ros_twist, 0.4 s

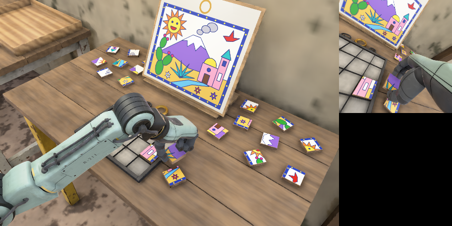R 520 -168 61, 0 -1 -100, 97 -24 1, 47, tips 20 22 148, 31 88 150, 9 89 149, -13 50 68. Base. Camera 118 -471 674, 57 46 -68, 62 -78 0

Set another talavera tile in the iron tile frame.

twist: {linear: {x: -0.031, y: 0.235, z: 0.001}, angular: {x: 0.00, y: 0.01, z: 0.26}}
gripper: {position: 0.032}
thumb: {thumb_x: 0.000, thumb_y: 0.000, thumb_z: 0.000}
index: {index_x: 0.000, index_y: 0.000, index_z: 0.000}
middle: {middle_x: 0.000, middle_y: 0.000, middle_z: 0.000}
ring: {ring_x: 0.000, ring_y: 0.002, ring_z: -0.001}
cmd_vel: {linear: {x: 0.000, y: 0.000}, angular: {z: 0.000}}
